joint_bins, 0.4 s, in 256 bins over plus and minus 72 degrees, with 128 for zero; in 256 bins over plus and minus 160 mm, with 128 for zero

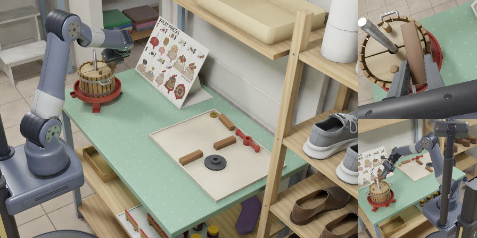R joints -20 31 84 46 55 -91, 498 303 1067, 5 65 -76, 100 -6 2, 24. Torso joints 523. Base. Camera -313 -1351 2093, 47 66 -59, 82 -57 2

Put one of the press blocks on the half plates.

120 129 127 128 123 133 0 128 128 128 128
